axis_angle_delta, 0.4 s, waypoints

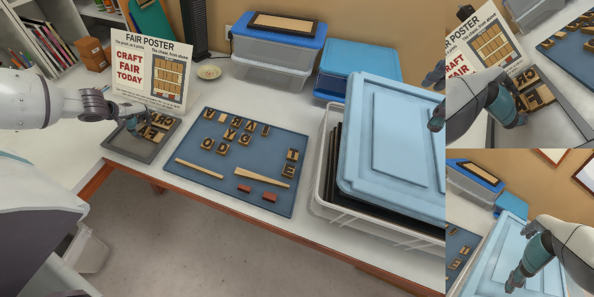R 651 -168 1199, 0 0 -100, 100 0 0, 119, tips 21 -14 152, 30 130 154, 6 130 155. L 504 616 825, 3 0 -100, -99 -12 -2, 28, tips 22 -24 153, 22 -90 154, 9 -56 78. Camera 165 37 1463, 52 30 -80, 50 -87 0

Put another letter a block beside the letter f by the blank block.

right position: 0.0 0.0 0.0; thumb: 0.0 0.0 0.0; index: 0.0 0.0 0.0; middle: 0.0 0.0 0.0
left position: 0.0 -0.1 -1.0; rotation: 0.91 -0.28 0.32 0.1; gripper: 1.3; thumb: 0.1 -1.2 -0.2; index: 0.2 1.2 -0.2; middle: 0.0 0.0 0.0
